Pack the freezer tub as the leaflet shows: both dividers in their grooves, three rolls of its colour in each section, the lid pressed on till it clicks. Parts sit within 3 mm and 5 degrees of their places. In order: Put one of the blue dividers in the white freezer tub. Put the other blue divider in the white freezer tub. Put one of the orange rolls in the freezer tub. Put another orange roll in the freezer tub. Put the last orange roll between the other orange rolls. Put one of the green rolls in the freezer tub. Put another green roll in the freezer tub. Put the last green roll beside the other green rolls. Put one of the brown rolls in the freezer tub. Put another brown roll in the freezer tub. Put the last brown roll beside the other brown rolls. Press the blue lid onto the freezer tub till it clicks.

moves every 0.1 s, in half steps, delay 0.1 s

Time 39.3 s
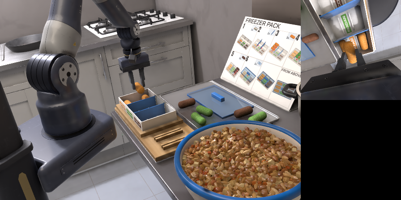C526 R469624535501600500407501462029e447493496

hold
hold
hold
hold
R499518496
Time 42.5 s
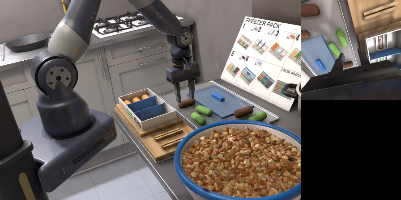C526 R516628503499600500409499459043e474500481

R526540484
R511538494
R501522497
R499506498501500497500
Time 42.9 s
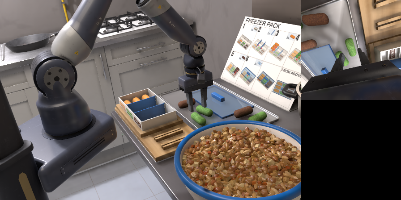C526 R524636498499600500409499459043e482506480

hold
hold
hold
R499516498
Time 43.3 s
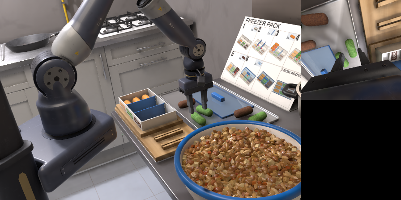C526 R524637498500600500409500459043e482507480

R497532499
R497534499
R497528497
R499516498
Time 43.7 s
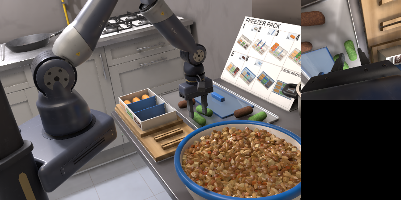C526 R524643498500600500409500459043e485510481

hold
hold
R499498498500500500477
hold
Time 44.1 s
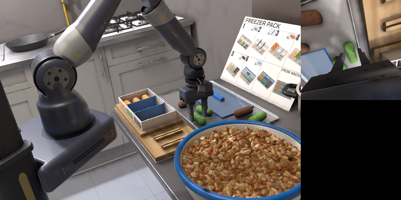C526 R524645498500600500409500459043e486512482

hold
hold
hold
hold
R498472501
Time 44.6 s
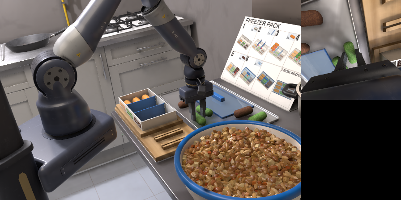C526 R524645497500600500409500459029e486512482

R498442501
R492418501
R481410507501500497500
R448428526504500492500
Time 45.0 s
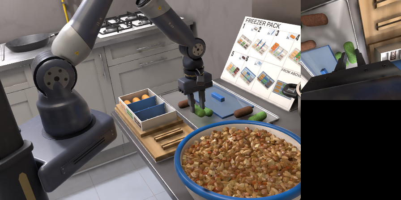C526 R523631498501600500409501459029e476501478

R414456545508500486500
R393478557508500482500
R384492560509500479500
R389498556510500481500
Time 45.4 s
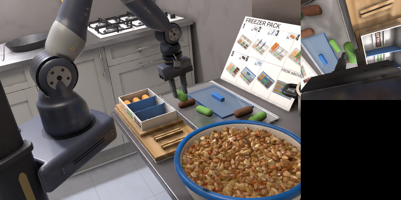C526 R507623507511599504409511459029e463493480

R403500549509500484500
R432508536507500489500
R466516519
R488514507502500499500
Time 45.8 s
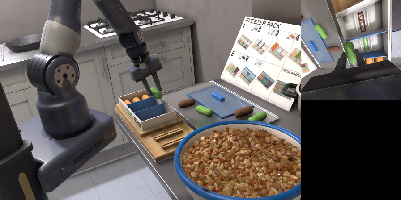C526 R486623518523597510412525460029e450489486

hold
hold
hold
hold
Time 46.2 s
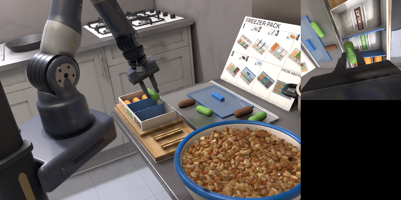C526 R485625519524597511412526460029e450490488

R499520498
R499542496
R499548496
R499542498500502500500
